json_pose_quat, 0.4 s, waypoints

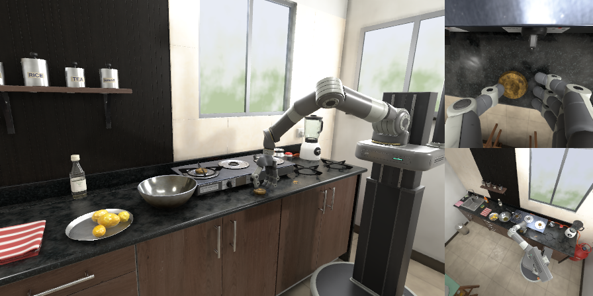R 444 -418 873, 16 0 -99, -99 0 -16, 58, tips 0 -42 175, 30 40 178, 0 39 178, -30 40 178. Base. Camera 1310 498 1346, -53 -82 -21, -84 54 1
{"arm": {"position": [0.444, -0.418, 0.873], "rotation": [0.058, -0.704, 0.705, -0.058], "gripper": 0.058, "thumb": [0.000, -0.042, 0.175], "index": [0.030, 0.040, 0.178], "middle": [0.000, 0.039, 0.178], "ring": [-0.030, 0.040, 0.178]}, "base": [0.000, 0.000, 0.000]}

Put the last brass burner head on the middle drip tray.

{"arm": {"position": [0.447, -0.417, 0.854], "rotation": [0.042, -0.706, 0.706, -0.047], "index": [0.030, 0.039, 0.178], "ring": [-0.030, 0.039, 0.178]}}
